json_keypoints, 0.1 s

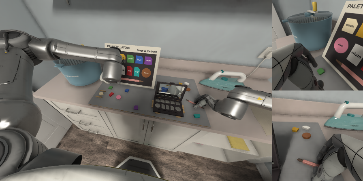R 566 -309 11, 22 40 -89, 88 -47 0, 9, tips 17 33 122, 18 69 123, 7 47 80, -11 44 72. L 555 249 129, 45 -12 -88, -26 -97 0, 23, tips 15 -23 122, 17 -78 124, 7 -47 80, -11 -43 71. Base. Head 11 47. Camera 133 15 529, 67 13 -73, 19 -98 0
{"right": {"points": [539.7, -356.7, 118.1, 553.0, -301.8, 11.3, 578.8, -315.6, 11.4], "thumb": [16.8, 32.5, 121.6], "index": [18.3, 69.4, 123.3], "middle": [6.6, 46.6, 80.3], "ring": [-10.9, 43.5, 71.5]}, "left": {"points": [500.3, 263.8, 234.7, 549.0, 228.4, 128.6, 560.2, 270.2, 128.6], "thumb": [15.1, -22.9, 122.3], "index": [17.1, -78.0, 123.8], "middle": [6.5, -46.7, 80.4], "ring": [-11.0, -42.9, 71.1]}, "base": [0.0, 0.0, 0.000], "head": [0.195, 0.817]}

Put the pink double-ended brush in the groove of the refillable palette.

{"right": {"points": [539.6, -354.7, 113.5, 552.7, -299.8, 6.6, 577.8, -313.2, 6.6], "thumb": [16.8, 32.7, 122.0], "index": [18.3, 67.4, 123.3], "middle": [6.6, 46.6, 79.3], "ring": [-10.9, 43.5, 70.5]}, "left": {"points": [501.1, 263.5, 234.3, 549.7, 228.0, 128.3, 561.0, 270.1, 128.3], "thumb": [15.0, -22.2, 122.2], "index": [17.1, -77.9, 123.8], "middle": [6.5, -46.6, 80.4], "ring": [-11.0, -43.0, 71.0]}}
